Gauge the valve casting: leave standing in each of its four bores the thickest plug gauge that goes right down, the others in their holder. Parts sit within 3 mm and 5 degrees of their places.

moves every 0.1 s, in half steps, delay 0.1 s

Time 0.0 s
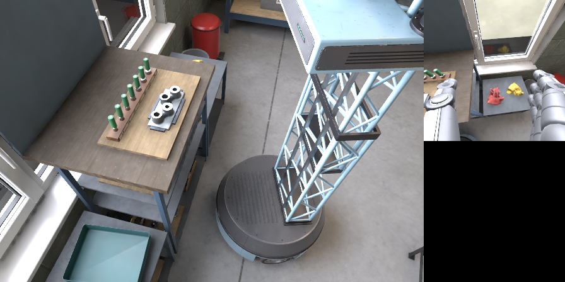C554 R506654568425560528538506592152t500408676i530590678m500590678r470590678e569498538

hold
R493502490500496500500t500503500i500497500m500497500r500497500
R479504478500490500500t500507500i500493500m500493500r500493500
R462510461502482499500t500510500i500490500m500490500r500490500
R446514443502474499500t500511500i500489500m500489500r500489500
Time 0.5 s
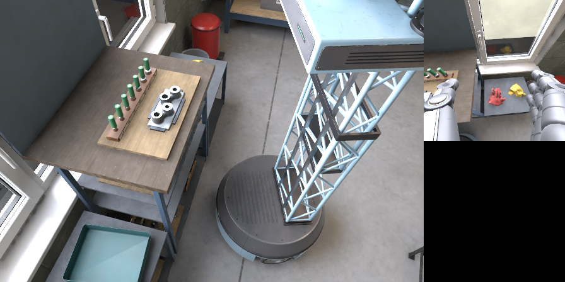C554 R502655563423560522531505595146t500414677i530583679m500583679r470583679e566499538

R436516433502468499500t500509499i500489499m500489499r500489499
R431518429502464499500t500508499i500489499m500489499r500489499
R430518428502464499500t500506500i500490500m500490500r500490500e454518501
R429518426502466499500t500506500i500490500m500490500r500490500e450516499
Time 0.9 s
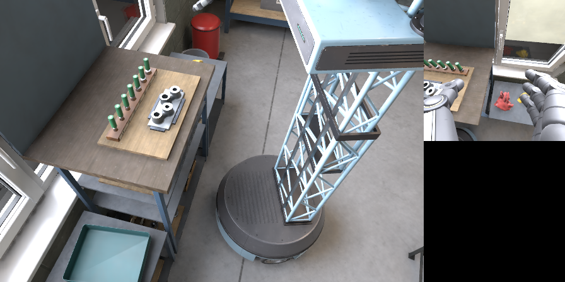C554 R488659548420560503507503600122t500424676i530570678m500570678r470570678e556502539

R429516426502466499500t500507500i500489500m500489500r500489500e442514495
R430518425500464497500t500508500i500488500m500488500r500488500e438516493
R429518426500464497500t500509499i500488500m500488500r500488500e436516490
R427516427502464499500t500509499i500488500m500488500r500488500
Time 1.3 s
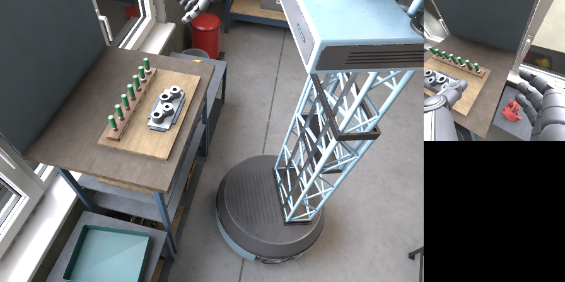C554 R472663531423561483481502598101t500432676i530556678m500556678r470556678e543506538

R427516424503464498500t500509500i500488500m500488500r500488500
R429516426503466498500t500510500i500488500m500488500r500488500
R429518426502466499500t500511500i500488500m500488500r500488500
R427518427502464499500t500511500i500488500m500488500r500488500
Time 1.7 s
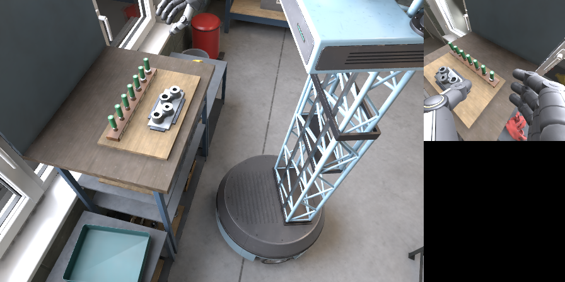C554 R457667515430562465456501590077t500442676i530543678m500543678r470543678e527510533

R427518427502464499500t500510500i500488500m500488500r500488500
R427518424502466499500t500510500i500489500m500489500r500489500
R430516428502466499500t500511500i500495500m500495500r500495500
R433518432503464498500t500512500i500496500m500496500r500496500
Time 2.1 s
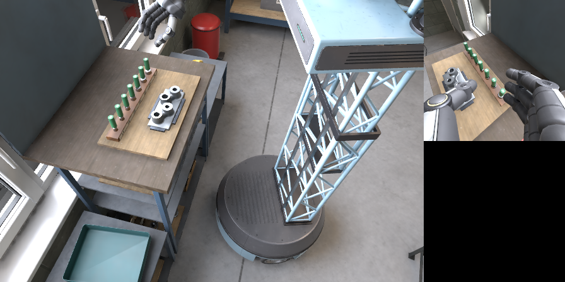C554 R444670500440563451436500577056t500452676i530531678m500531678r470531678e514513528

R439520440503464498500t500512500
R445522446503466498500t500512500
R452526451502472499500t500503500i500498500m500498500r500498500
R456534453500482500500t500510497i500494498m500494498r500494498
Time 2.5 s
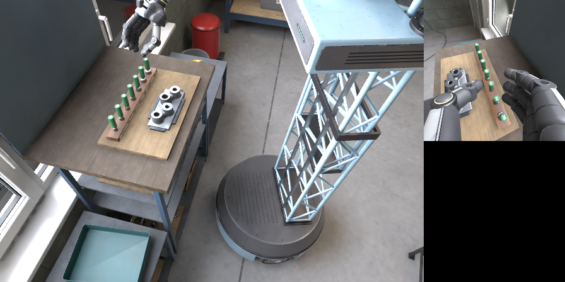C554 R430676486457565437417500556039t500466676i530528678m500528678r470528678e493521515

R464540462500492500500t500502500i500501500m500501500r500501500e460542475
R478540477t500504499i500499500m500499500r500499500
R489530488t500507499i500498500m500498500r500498500
R498518497t500501501i500502501m500502501r500502501
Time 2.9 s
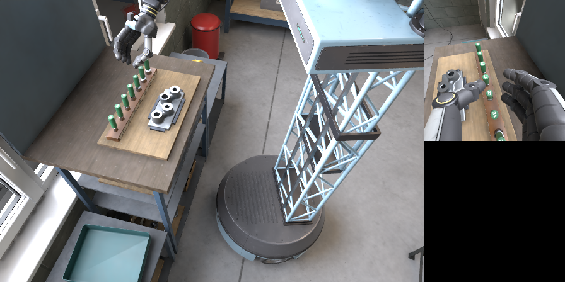C554 R425683480460565435415501553035t500469675i530527678m500527678r470527678e488528512

hold
Rt500497501
hold
hold
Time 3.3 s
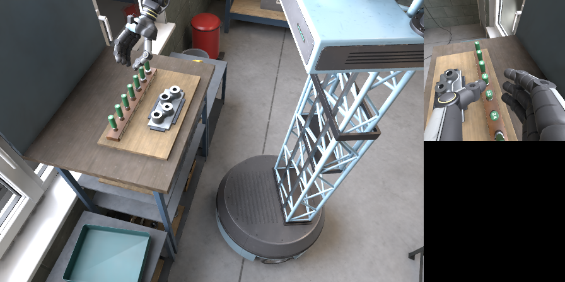C554 R425685480460565436415500553036t500469676i530528678m500528678r470528678e487530512

R502502499
R506514498
R511530495
R515542494
R515550494
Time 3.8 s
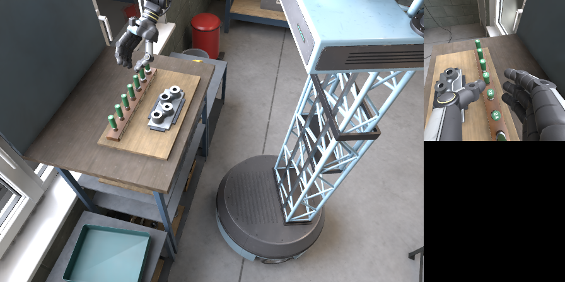C554 R426689479460565436415500553036t500469676i530528678m500528678r470528678e488535513

R512550493
R508546497
R503538500
R503530500
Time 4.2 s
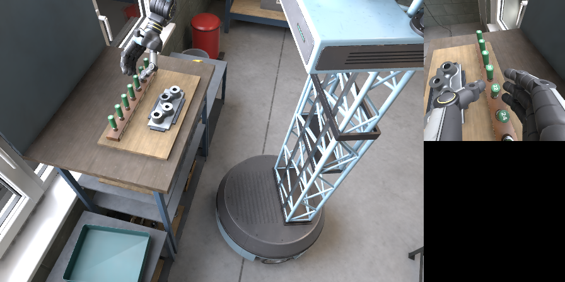C554 R428700478460565435415500553036t500469676i530528678m500528678r470529678e488544515

R502516499
hold
hold
hold
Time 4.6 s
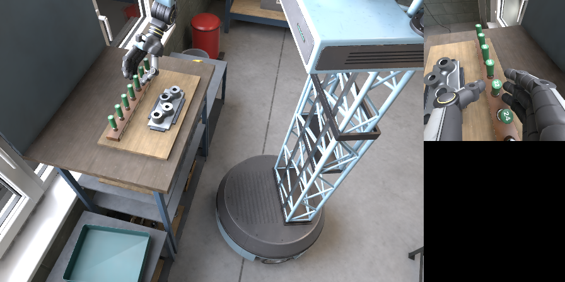C554 R429703478460565436415500553036t500469676i530528678m500528678r470529678e488546515

Rt500503500i500496500m500496500r500496500
Rt500507500i500492500m500492500r500492500
Rt500510500i500489500m500489500r500489500
Rt500511500i500494500m500494500r500494500
Rt500505500i500494499m500494499r500494499
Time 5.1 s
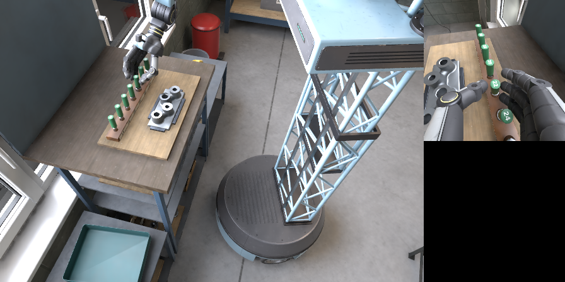C554 R429702478460565436415500553020t500477676i530520679m500520679r470520679e488546515

Ri500496499m500498499r500496499
Rt500501499i500498499m500496499r500498499
Rt500504498i500498499m500495498r500498499
Rt500507497i500497499m500494498r500497499
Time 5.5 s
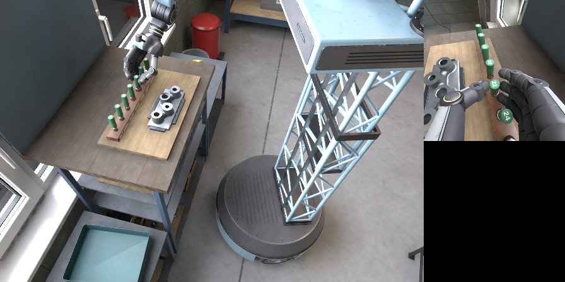C554 R429702478460565436415500553018t500478676i530517678m500520679r470517678e488546515

hold
R500490500m500494498
R500472500m500493498
R502448496e501446494
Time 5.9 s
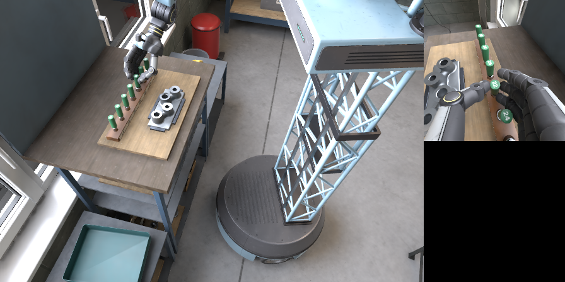C554 R428700478460565436415500553017t500480675i530514677m500520678r470514677e488544515

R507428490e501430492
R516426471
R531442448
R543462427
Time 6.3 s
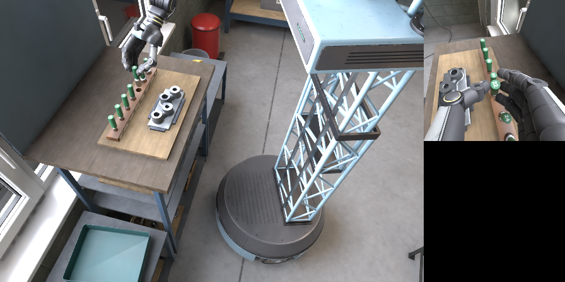C554 R432686472459565436416500554017t500480675i530514677m500520679r470514677e490529515

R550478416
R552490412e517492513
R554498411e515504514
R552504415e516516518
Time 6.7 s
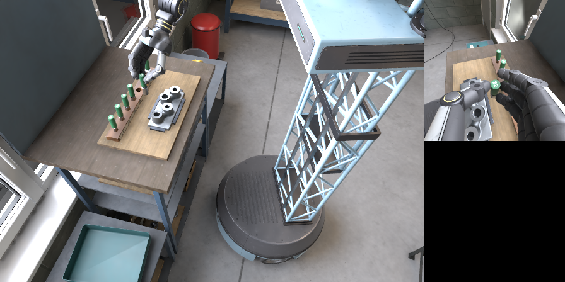C554 R443683454459565436416500554017t500480675i530514677m500520679r470514677e494526518

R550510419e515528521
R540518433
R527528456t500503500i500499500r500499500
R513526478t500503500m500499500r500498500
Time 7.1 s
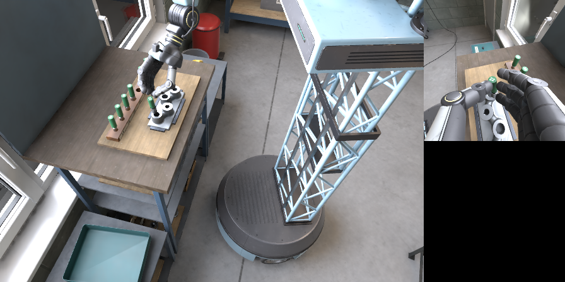C554 R452687440459565436415500553005t500485673i530514677m500513677r470514677e497534522

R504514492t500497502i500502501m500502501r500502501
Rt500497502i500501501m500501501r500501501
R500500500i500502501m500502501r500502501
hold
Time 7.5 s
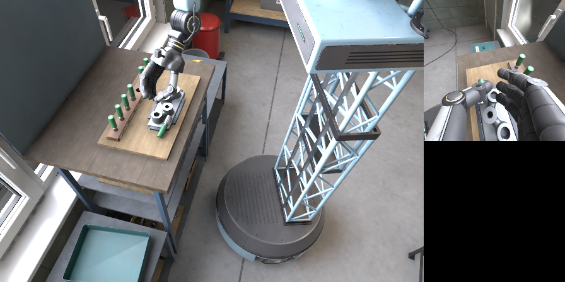C554 R452689439460565436415500553008t500483675i530515678m500515677r470515678e496536522

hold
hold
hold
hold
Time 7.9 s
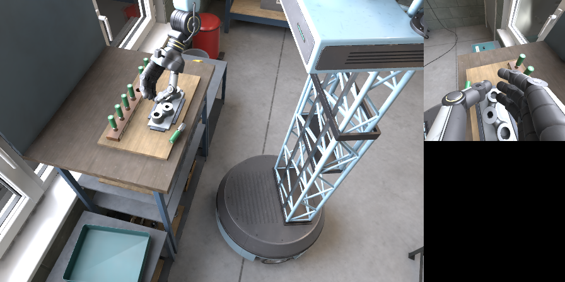C554 R452689439460565436415500553009t500483675i530515678m500515678r470515678e496536522

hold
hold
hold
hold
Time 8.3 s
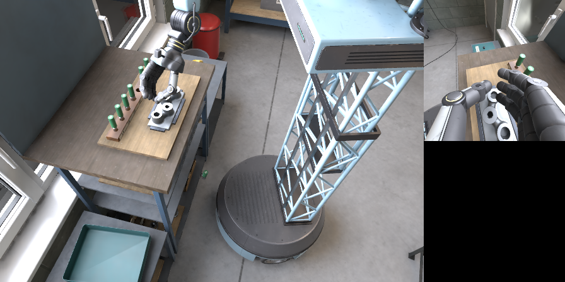C554 R452689439460565436415500553009t500483675i530515678m500515678r470515678e496536522

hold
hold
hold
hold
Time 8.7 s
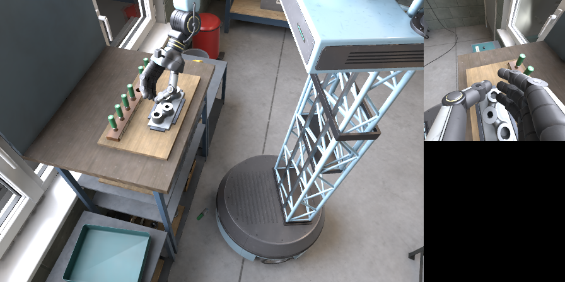C554 R452689439460565436415500553009t500483675i530515678m500515678r470515678e496536522

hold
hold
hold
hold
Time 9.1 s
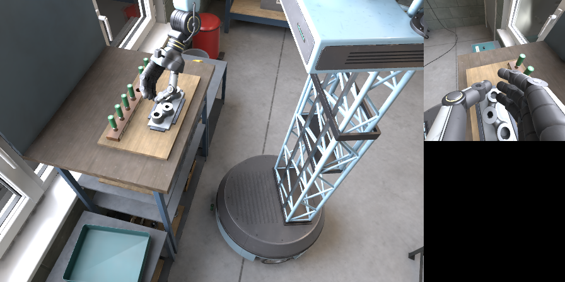C554 R452689439460565436415500553009t500483675i530515678m500515678r470515678e496536522

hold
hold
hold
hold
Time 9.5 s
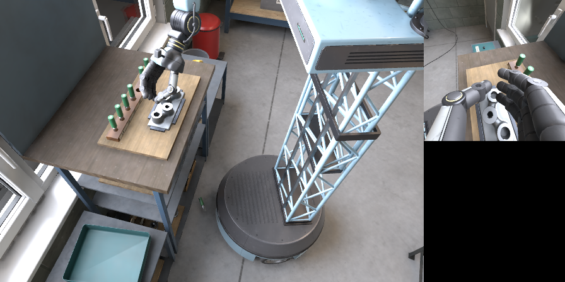C554 R452689439460565436415500553009t500483675i530515678m500515678r470515678e496536522

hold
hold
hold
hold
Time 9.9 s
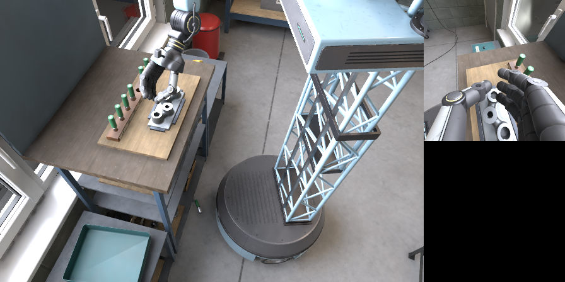C554 R452689439460565436415500553009t500483675i530515678m500515678r470515678e496536522

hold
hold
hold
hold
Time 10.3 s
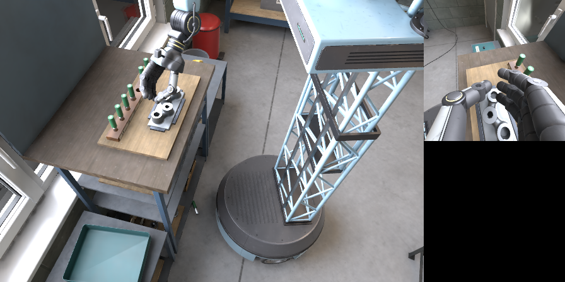C554 R452689439460565436415500553009t500483675i530515678m500515678r470515678e496536522

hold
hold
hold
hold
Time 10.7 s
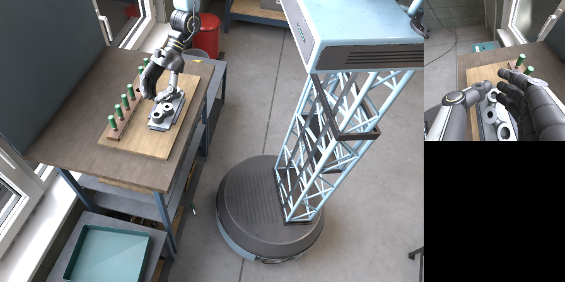C554 R452689439460565436415500553009t500483675i530515678m500515678r470515678e496536522

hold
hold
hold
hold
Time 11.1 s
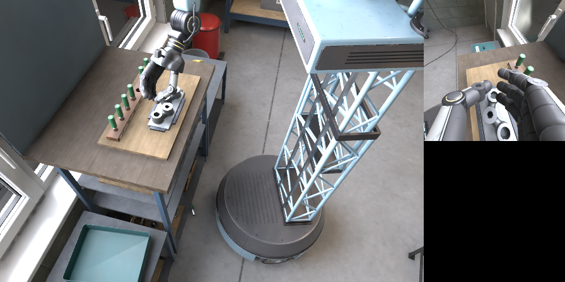C554 R452689439460565436415500553009t500483675i530515678m500515678r470515678e496536522

hold
R503500500t500499500i500501500m500501500r500501500
R516498505502502499500t500495500i500505500m500505500r500505500
R535498511502504499500t500492500i500508500m500508500r500508500
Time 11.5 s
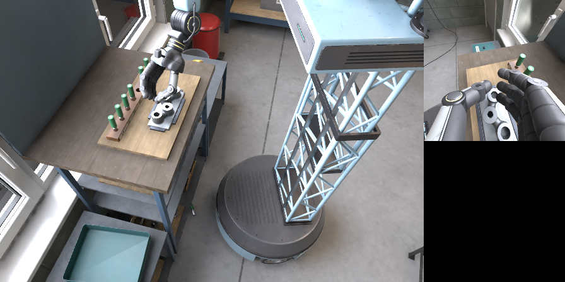C554 R453689439460565436415500553010t500483675i530516678m500515678r470515678e496536522

R560498521503506498500t500489500i500510500m500511500r500511500
R579498527505508496500t500488500i500511500m500512500r500512500
R590498528505510496500t500487500i500512500m500512500r500512500
R594498530505510496500t500487500i500512500m500512500r500512500
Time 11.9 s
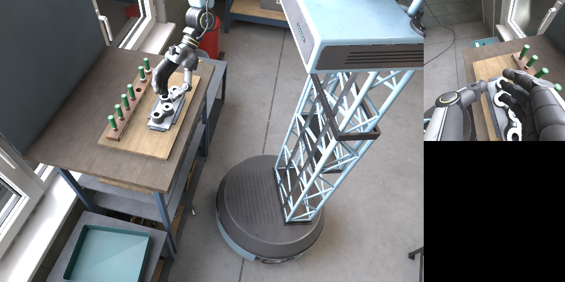C554 R469689445457568441419500559036t500470676i530528678m500529678r470529678e506534528

R594498530504510495500t500488500i500512500m500512500r500512500
R594498530504510495500t500491500e547492527
R595500532504508495500e550496528
R597498531506508495500e549492526
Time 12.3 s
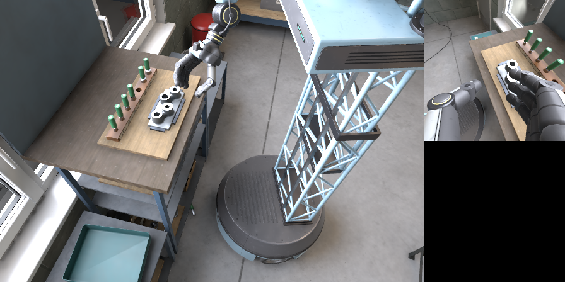C554 R487688451455571446423501564057t500459676i530539678m500540678r470540678e513532532

R596498529506510495500
R594498530504510495500
R590500531504508495500e555498524
R584500527504508495500e554498523
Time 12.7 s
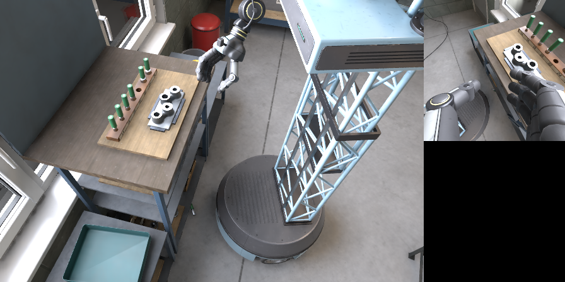C554 R510688459454575452429500570060t500458676i530540678m500541678r470541678e527531539

R567498520505506496500e538498514
R545498514503504498500e526500508
R523504508e514504505
R507506502e504504502
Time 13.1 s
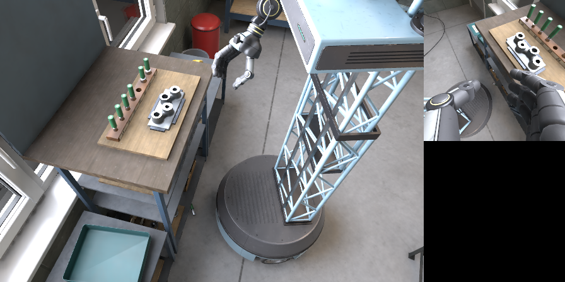C554 R521688462453576456431500573060t500458676i530540678m500541678r470541678e534532542

hold
hold
hold
hold
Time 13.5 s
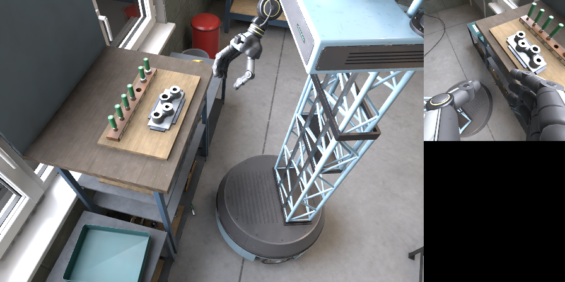C554 R520688462453577456431500572060t500458676i530540678m500541678r470541678e534532542

hold
hold
R497500500 B499500500
hold
R496500501 B498500500
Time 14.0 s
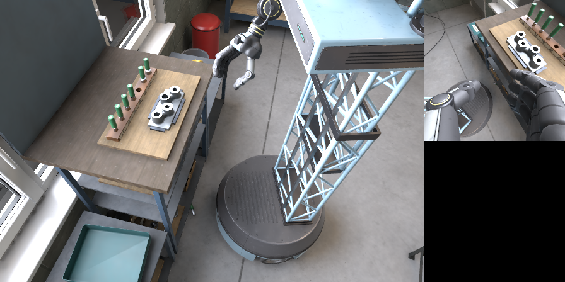C554 R520688462453577456431500572060t500458676i530540678m500541678r470541678e534532542

R494500499 B497500500
R492500499 B496500500
R492500499 B495500500
R490500500 B495500500
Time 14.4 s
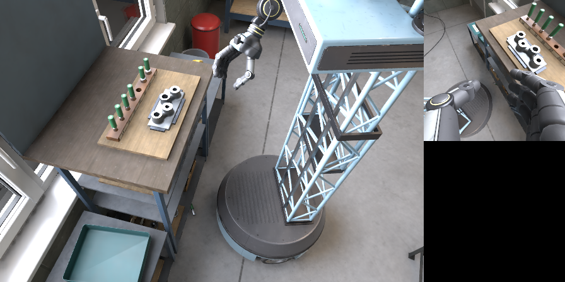C554 R520688462453576456431500572060t500458676i530540678m500541678r470541678e534532542

R490500500 B494500500
R487500499 B494500500
R486500498 B493500500
R484500499 B492500500
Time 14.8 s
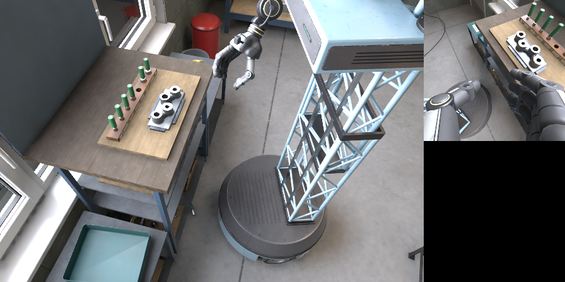C554 R520688462453577456431500572060t500458676i530540678m500541678r470541678e535531541

R482500499 B491500500
R482500499 B491500500
R482500499 B491500500
R482498499e493494498 B490500500
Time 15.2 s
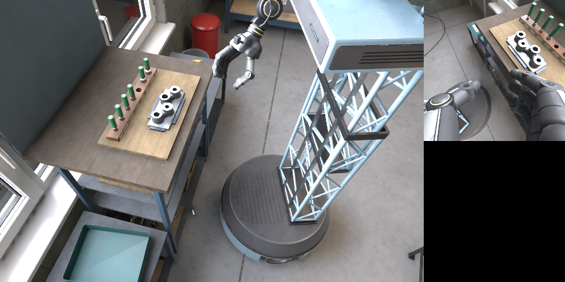C554 R520688462453577456431500572060t500458676i530540678m500541678r470541678e536531540

R479498498e492496496 B490500500
R479500498e489498495 B489500500
R476500498e488498494 B488500500
R476500498e485496493 B488500500
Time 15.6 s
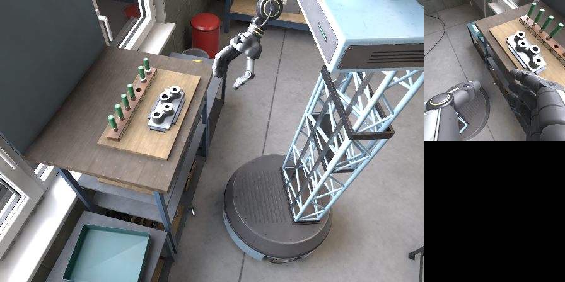C554 R520688462453577456431500572060t500458676i530540678m500541678r470541678e538530540

R476500498e485496493 B488500500
R473500497e485496493 B487500500
R472500498e484496492 B486500500
R473500500e484494492 B486500500
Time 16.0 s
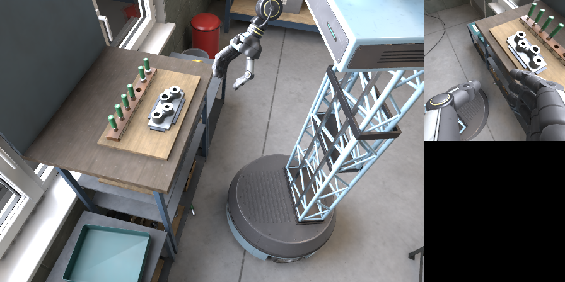C554 R520688462454577456431500572060t500458676i530540678m500541678r470541678e541529538

R472500498e484496492 B485500500
R470498497e483496490 B485500500
R470498497e483496490 B485500500
R469500498e487496492 B485500500
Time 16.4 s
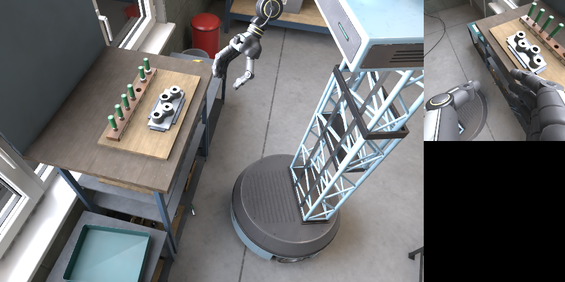C554 R520688462454577455431500572060t500458676i530540678m500541678r470541678e544528536

R467500499e487496492 B484500500
R467500499e483496490 B484500500
R469498498e482496489 B483500500
R466500498e487496492 B483500500
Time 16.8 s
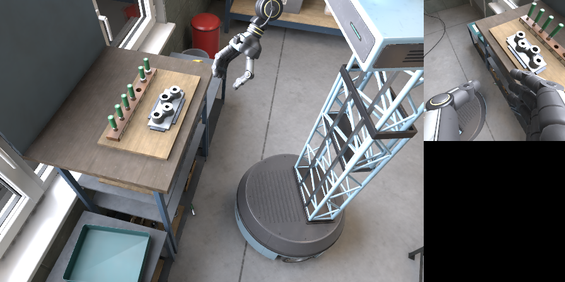C554 R520688462454577455431500572060t500458676i530540678m500541678r470541678e546528535

R466500498e487496492 B483500500
R466500498e487498492 B483500500
R466500498 B483500500
R464498499 B483500500
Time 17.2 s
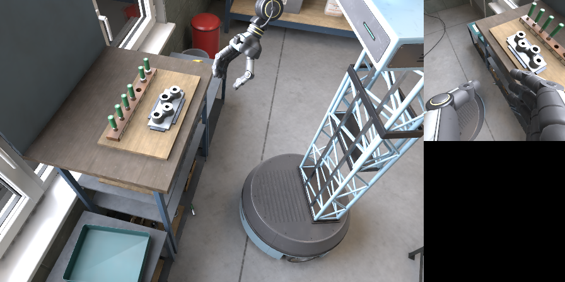C554 R520689462454577455431500572060t500458676i530540678m500541678r470541678e551527534

R464498499 B482500500
R464500499 B482500500
R466500498e486500491 B482500500
R463500497e491500494 B482500500
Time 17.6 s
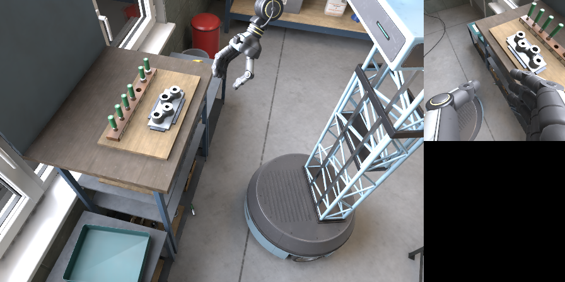C554 R520688462454577455431500572060t500458676i530540678m500541678r470541678e555526532

R463500497e491500494 B482500500
R466500498e486498491 B483500500
R466498498e486498491 B483500500
R463500497e486500491 B482500500
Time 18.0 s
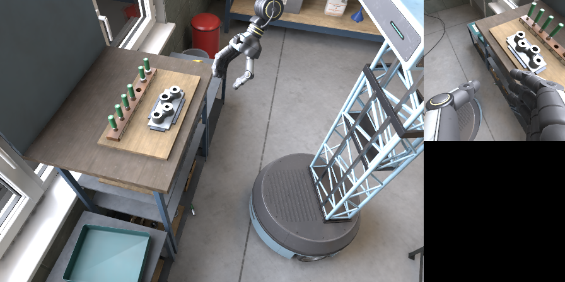C554 R520688462454577455431500572060t500458676i530540678m500541678r470541678e561526530

R466500498e490502493 B482500500
R467498499e490500493 B482500500
R464498499e490500493 B483500500
R465500496e490502493 B483500500
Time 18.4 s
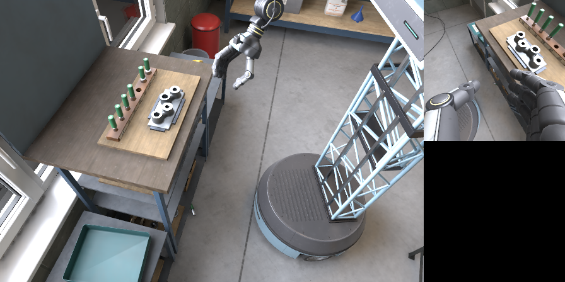C554 R520688463453577456431500572060t500458676i530540678m500541678r470541678e566526529

R466500498e490502493 B483500500
R466498498e491502494 B483500500
R469500498e491502494 B484500500
R467502499e491504494 B484500500
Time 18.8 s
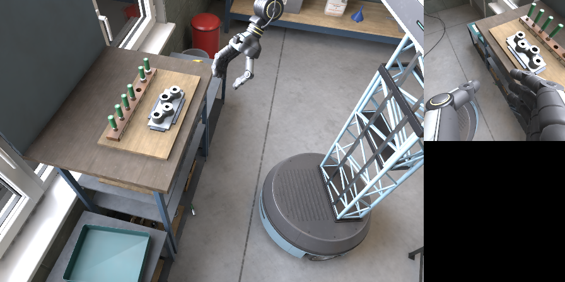C554 R520688462454577455431500572060t500458676i530540678m500541678r470541678e572527529

R467500499e491500494 B484500500
R469498498e491500494 B484500500
R472498498e496506498 B485500500
R470500497e497506500 B485500500
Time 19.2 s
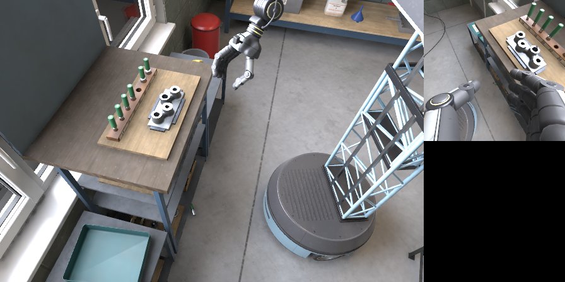C554 R520688462454577456431500572060t500458676i530540678m500541678r470541678e576527528

R472500498e496504498 B485500500
R472500498e491504494 B486500500
R473500497e492504496 B487500500
R473500497e497506500 B487500500
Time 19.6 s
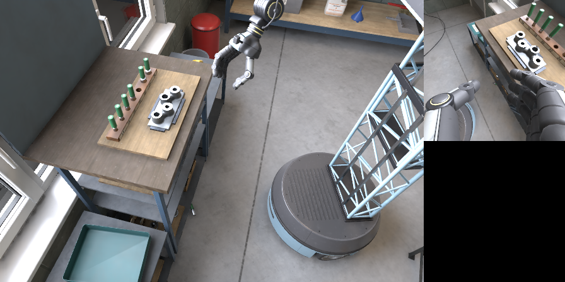C554 R520688462454577456431500572060t500458676i530540678m500541678r470541678e581529528

R474500499e497506500 B487500500
R477498499e496506498 B487500500
R477498499e496506498 B488500500
R476500498e496506498 B489500500
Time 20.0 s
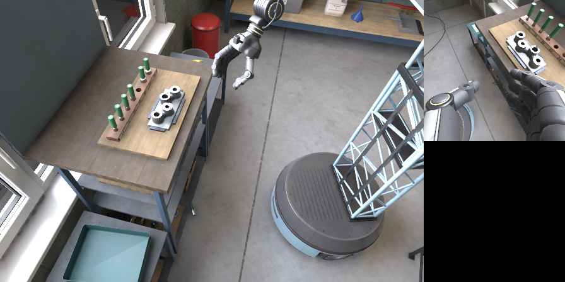C554 R520688462454577456431500572060t500458676i530540678m500541678r470541678e586530528

R477500499e497506500 B490500500
R482500499e497508500 B490500500
R482500499e497506500 B490500500
R482500499e497508500 B491500500
